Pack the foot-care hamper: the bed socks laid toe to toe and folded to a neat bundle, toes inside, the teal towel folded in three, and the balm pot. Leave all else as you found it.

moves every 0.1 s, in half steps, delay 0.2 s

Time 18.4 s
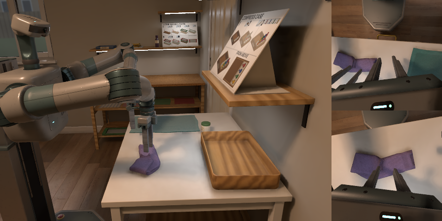C520 R473642502499600496525504597048e464547427 L449633544503599486478514596040e432540632

R566450388502578499540 L531516472
R577466375500586500540e468482407 L534518469
R580480366498586501540e468490414 L537520465503500500500
R585486359498586501539e467496415 L538520464504500499500
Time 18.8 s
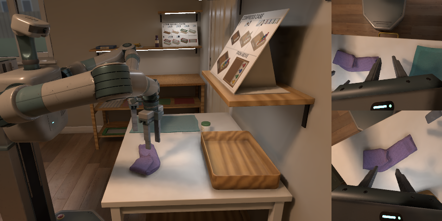C520 R482632488500600500555500583081e460541411 L453635540502599487478513597040e436541628

R587490353500586500500e466504418 L540520463
R591492347500586500500 L540520463
R591494347499582498500 L538520464502500499500
R587494355499578498500 L534518469503500500500
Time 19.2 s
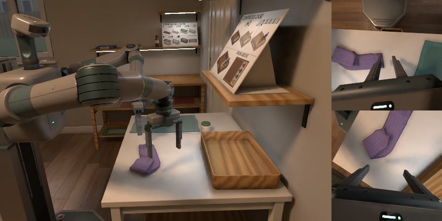C520 R496630466500600500588500548127e454539397 L460639534502599489478511597040e443542621

R578494367497570500500 L531516472
R566496388499560498500 L525514476
R553496411499548498500e495510486 L518510481502500499500
R533496443499532498500e499504496 L512506489
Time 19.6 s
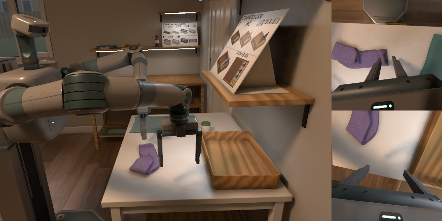C520 R509629443499600500600501507127e449541387 L466642529502600491478509597040e448544614

R516496471
hold
hold
hold
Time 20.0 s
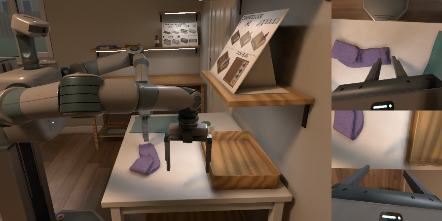C520 R515629433500600500599500489127e448542384 L468643527502600491478509597040e450545611

L498526494500502500500
L496550488500504500500
L496560488
L497552492e513532488
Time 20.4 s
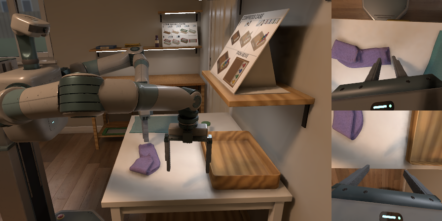C520 R515629433500600500599500489127e448542384 L468645527502600491478509597040e450545610

L498534497
L497518500
hold
L498502501500500500492
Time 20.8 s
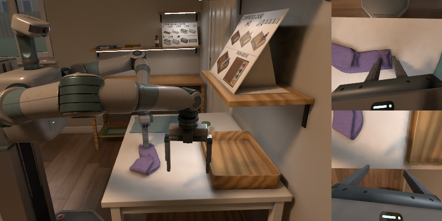C520 R515629433500600500599500489127e448542384 L468653525502600491480509597040e452551608

L499504498497500500500
L498502494494500499492
L500502490492500499500
L500502490490500497492
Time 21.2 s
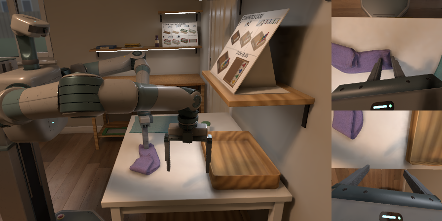C520 R515629433500600500599500489127e448542384 L468653525502600491480510597024e453551608

L500502490492500499500
L500502490493500498493
L500502487
L499504488497500500497
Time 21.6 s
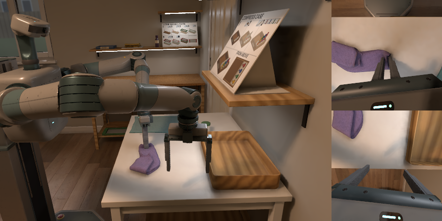C520 R515629433500600500599500489127e448542384 L468653524503599486480515597009e452553610

hold
L499504496500500500497
hold
hold
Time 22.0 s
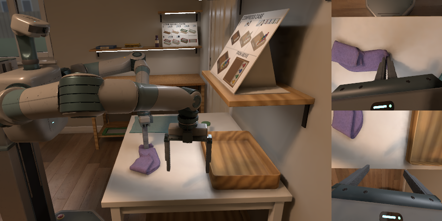C520 R515629433500600500599500489127e448542384 L468653522504599484480516597005e452553610

hold
L497478490504502502500
L499450478509504506500
L499422466515506506500
L498406454519508506500e522426419
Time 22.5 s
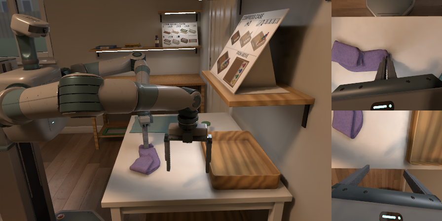C520 R515629433500600500599500489127e448542384 L468653522503599485480515597005e452553609

R497496500 L498404437524514502500e526422391
L498408417527520500500e529424361
L498422397530526497500e529436331
L499440381533530498500e525450309
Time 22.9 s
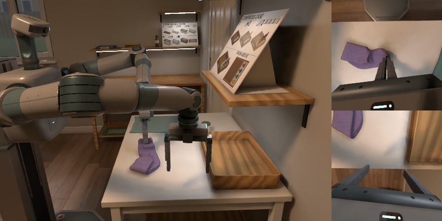C520 R515629433500600500599500489127e448542384 L469640515500600494484506599005e455543598

L498472377538534497500
L498502377540536497500
L498530387542532499500
L497548400539528499500
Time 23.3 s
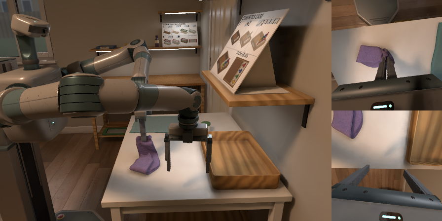C520 R515629433500600500599500489127e448542384 L469630498501599512499488599005e459533569

L499560418530518497500
L498566437522510496500e485558369
L498562454515504496500e487556405
L498552467510502497519e492558436
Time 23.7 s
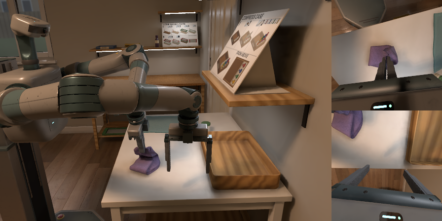C520 R515629433500600500599500489127e448542384 L469636480505594533515466593005e459539537

L498534477e497548462
L497518482499500498525
L495504474481500502500
L492498456464500505510
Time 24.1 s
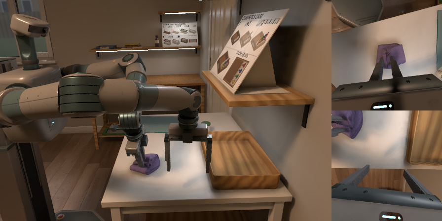C520 R515629433500600500599500489127e448542384 L469645474507591540516459590024e457548524

L489494438449500508500
L486486428444500509500
L488456444449500508500
R495498504 L490426470459502508500e513476578
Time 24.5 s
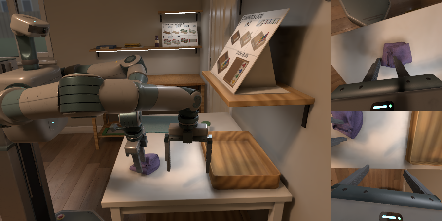C520 R515629433500600500599500489127e448542384 L468646467505596526516473595048e459549529

R484498515 L490418507474506505500e509464578
R470500533 L484430539485514504500e505462576
R443504560 L474448579494526502500
R419506588 L464462609498536501500
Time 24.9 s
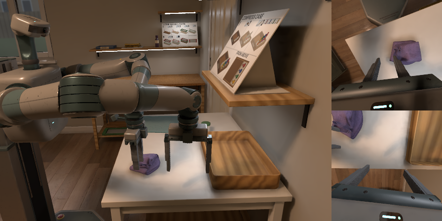C520 R515629434500600500599500489127e448542384 L466637461501600502518498598048e462547541

R393508614 L456472632500546500500
R378510634e515474541 L451480641500554500492
R366512642 L445494643502564499500
R364514642 L439508643502576499500e484502629
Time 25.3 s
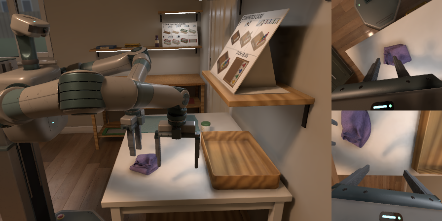C520 R504630446500600500599500489127e448540385 L462630475500600499535500594048e462541558

R370512634 L432526646503590498500
R382510620 L426538648505602496500
R406508598 L422544643505608494500
R431506571 L424546636505608494500
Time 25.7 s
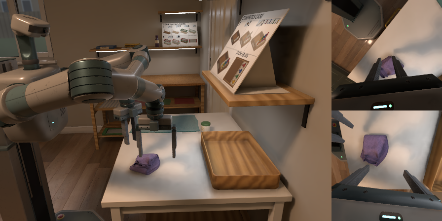C520 R483632468501600499599499489127e452535395 L453631498502600499568500573040e460541580

R458504541 L432542616505596494500e469526598
L445534593506578495500e471518579
L463522557505550496500
R497498500 L480510530504526499500
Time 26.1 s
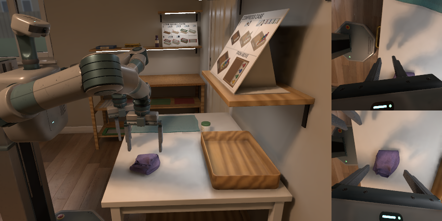C520 R471634481500600499599499489127e455533404 L442638520505600499597495523040e455546600

hold
L497500502
hold
L499500498500500500500
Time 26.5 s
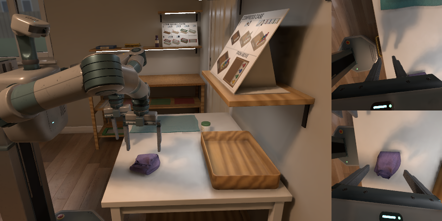C520 R470634482500600500599500489127e455534405 L437641528506600500600494501040e453547605

R498504504500500500460
R500514510500500500460
R500526517500500500460
R502536519500500500460e516520528 L498498501
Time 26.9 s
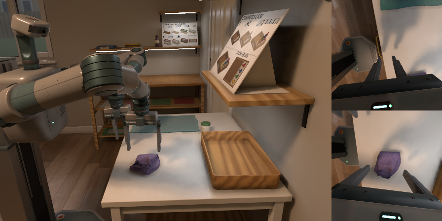C520 R470634482500600500599500489110e455534405 L437641528506600500600494501040e453547605

R500542513500500500460
R500546503499500498465
R496544491
R496540481
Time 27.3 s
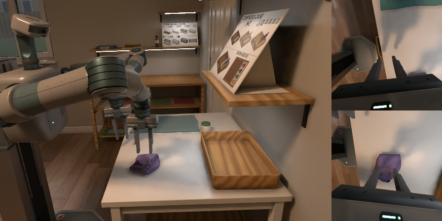C520 R471639485500600500599500489046e457536408 L437641528506600500600494501040e453547605

R493530470
R491520462
R491510454
R489504448
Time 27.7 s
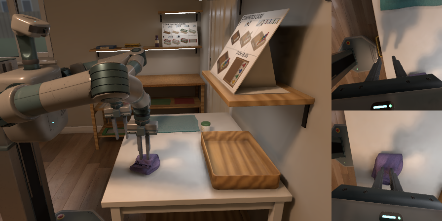C520 R470646482500600499599500489020e458540408 L437641528506600500600494501040e453547605

R488504444
R489504441e479500448
R489504441
R489502446
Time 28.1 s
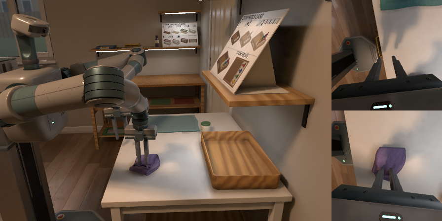C520 R469647475500600500599500489020e456541400 L437641528506600500600494501040e453547605

R491486457
R493456468500500500500
R497436490500500500540
R500434513500500500540
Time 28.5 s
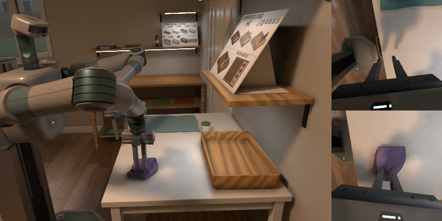C520 R467648466500600500599500489020e452541392 L437641528506600500600494501040e453547605

R504448542500500500540e508468534
R509460566500500500540e521474559
R512470576500500500540e527482570
R511476574500500500527e526488568
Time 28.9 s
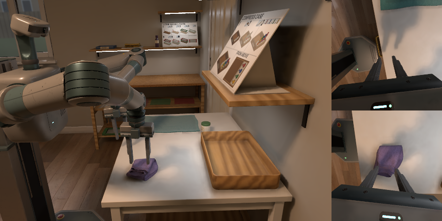C520 R467639466500600500599500489074e450536391 L437641528506600500600494501040e453547605

R507482557
R503488535
hold
hold
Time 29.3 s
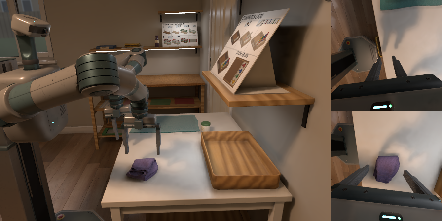C520 R470635478500600500599500489128e454533402 L437641528506600500600494501040e453547605

hold
hold
R497516490
R497536480
R496556468
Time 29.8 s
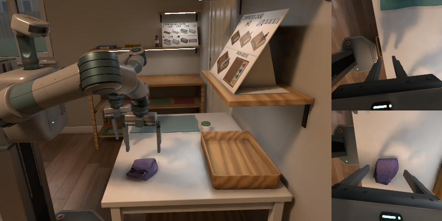C520 R470634480500600500599500489128e454532403 L437641528506600500600494501040e453547605

R497568462
R495570464
R496568471501500502500e506544485
R496558481
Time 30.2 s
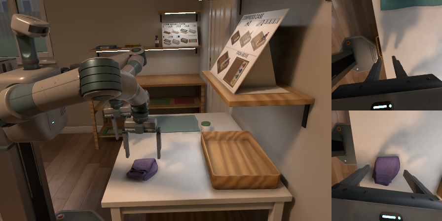C520 R470641476500600500599500489128e455537401 L437641528506600500600494501040e453547605

R497548490
R498530497
R497516500499500498474
R497506502
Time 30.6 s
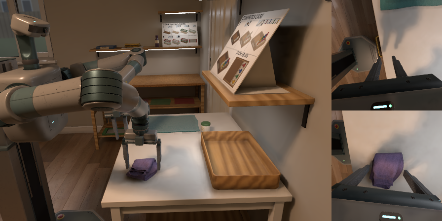C520 R469651472499600500599501489128e456543398 L437641528506600500600494501040e453547605

R498500504500500500460
R498498504500500500490
R500498503500500500490
R498498504500500500490
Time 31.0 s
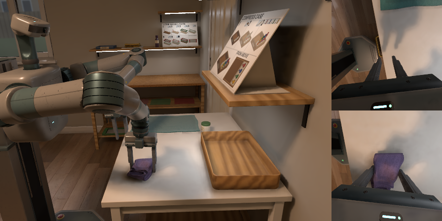C520 R469654472500600500599500489083e456545399 L437641528506600500600494501040e453547605

R498498504500500500490
R498498504500500500490
R498498504500500500490
R498498504500500500490
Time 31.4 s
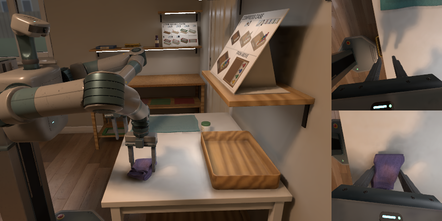C520 R469654473500600500599500489082e456545399 L437641528506600500600494501040e453547605

R500496503500498500490
R501482502500494497490
R506464498500486493490
R508438494499476488490
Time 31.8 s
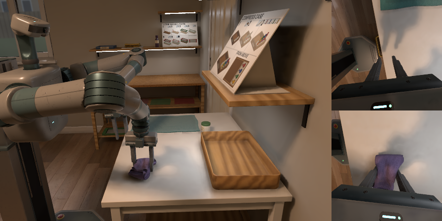C520 R469654473499600500599501489062e457545400 L437641528506600500600494501040e453547605

R511420492498468487490
R511414492498468487490e476442488
R510422493498470487490
R506448495498480491490
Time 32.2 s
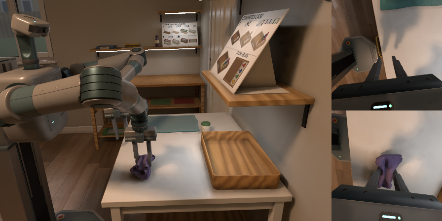C520 R471646473504600500600496500042e455540398 L437641528506600500600494501040e453547605

R503472498499490496490
hold
R498496501500500500497
hold
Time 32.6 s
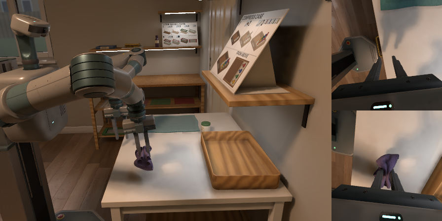C520 R472636472510599500599490513024e451533396 L437641528506600500600494501040e453547605

hold
hold
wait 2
R503498498499496498497
R520492490498484494500
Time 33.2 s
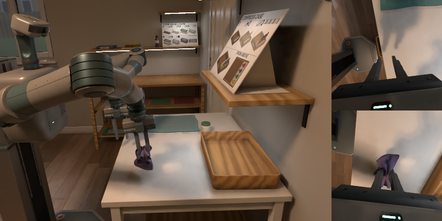C520 R472636472510599500599490513022e451532396 L437641528506600500600494501040e453547605

R543486481494470489500
R566478471494454485500
R584474465490444480500e486494478
R599472459486436478500e486494478
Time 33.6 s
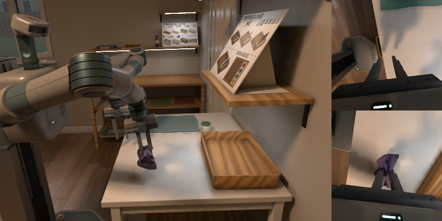C520 R476635470513599500596487523021e451532395 L437641528506600500600494501040e453547605

R609474459482430476500e490496483
R620476460479428476500e496502491
R631482465478428474497e502510496
R648488467475430474500e510516507
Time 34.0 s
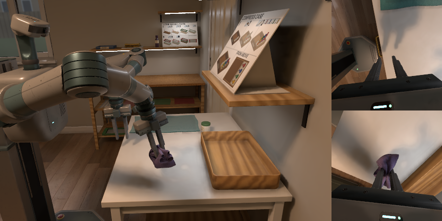C520 R492631464525597499580480556021e449531392 L437641528506600500600494501040e453547605

R666496471474430475500e521524522
R688500475471430474500e531532539
R702504477468432474500e539544553
R699506479468438477500e545554564
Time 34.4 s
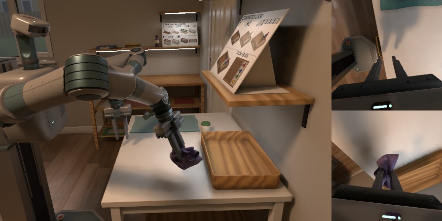C520 R516630459538593499550481585020e449533392 L437641528506600500600494501040e453547605

R684510480471446482500e547562570
R660522483477458490497
R633536488482466496500 L497498500
R604554492487476502500
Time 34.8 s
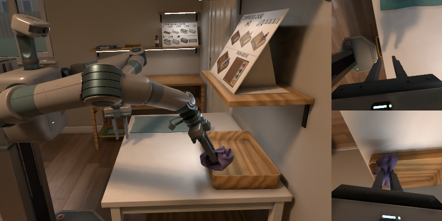C520 R548631455548588499517492598019e456540401 L437641528506600500600494501040e453547605

R579564496492482506500
R553570498496490511500
R530568500498496514500
R514560502501498514500
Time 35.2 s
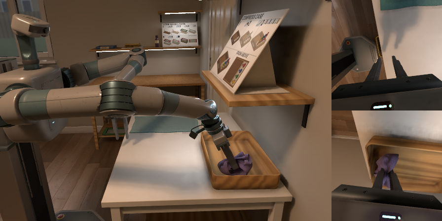C520 R565639453546589499503500600019e462553412 L437641528506600500600494501040e453547605

R504550502500500513531
R501532504
R498518504500500503540
R498506507500500500530
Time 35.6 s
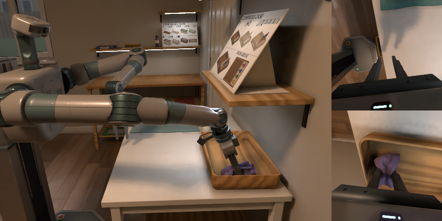C520 R568649453538592499502500600049e465564421 L437641528506600500600494501040e453547605

R496498508
R493488508
R489476506499500496500
R475454504500500490500
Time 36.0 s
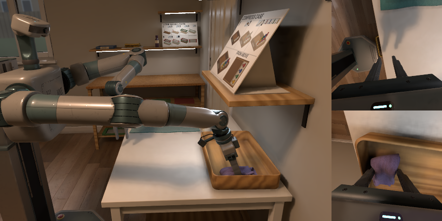C520 R568651454538593499502500600080e466567424 L437641528506600500600494501040e453547605

R461434501499500486500
R441418501501500484500
R422412503500500487500
R393414507502500496500e462396429
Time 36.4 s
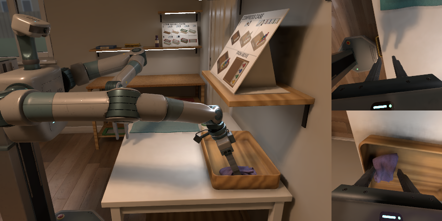C520 R565644455543590498502501600080e464560418 L437641528506600500600494501040e453547605

R368422511502500506500
R342436516501500514500
R324452519500500520497
R314472521502508523500
